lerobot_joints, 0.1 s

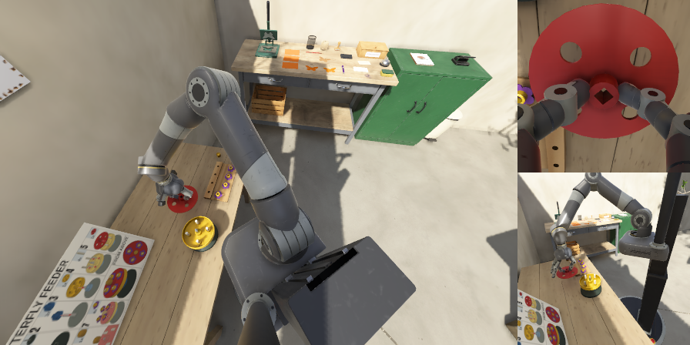R joints 2 51 42 108 -64 49 5, 512 267 142, 1 0 -100, 61 79 1, 23, tips 0 -24 175, 30 99 175, 0 22 177, -30 98 175. Torso joints 868. Base. Camera -1 121 943, 46 -28 -85, -52 -85 0
{"j1.pos": 2.3, "j2.pos": 51.1, "j3.pos": 41.9, "j4.pos": 107.5, "j5.pos": -64.4, "j6.pos": 48.8, "j7.pos": 5.0, "grip.pos": 15, "thumb_x.pos": 0.0, "thumb_y.pos": -24.3, "thumb_z.pos": 174.9, "index_x.pos": 30.3, "index_y.pos": 98.8, "index_z.pos": 174.9, "middle_x.pos": 0.0, "middle_y.pos": 21.9, "middle_z.pos": 177.1, "ring_x.pos": -30.3, "ring_y.pos": 98.4, "ring_z.pos": 175.0, "t1.pos": 867.5, "forward.pos": 0.0, "left.pos": 0.0, "turn_left.pos": 0.0}

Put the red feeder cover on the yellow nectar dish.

{"j1.pos": 2.5, "j2.pos": 45.5, "j3.pos": 43.6, "j4.pos": 114.3, "j5.pos": -61.5, "j6.pos": 47.4, "j7.pos": 13.4, "grip.pos": 5, "thumb_x.pos": 0.0, "thumb_y.pos": -3.9, "thumb_z.pos": 166.9, "index_x.pos": 30.3, "index_y.pos": 96.9, "index_z.pos": 175.9, "middle_x.pos": 0.0, "middle_y.pos": -9.0, "middle_z.pos": 163.1, "ring_x.pos": -30.3, "ring_y.pos": 95.4, "ring_z.pos": 176.0, "t1.pos": 867.6, "forward.pos": 0.2, "left.pos": 0.0, "turn_left.pos": 0.0}
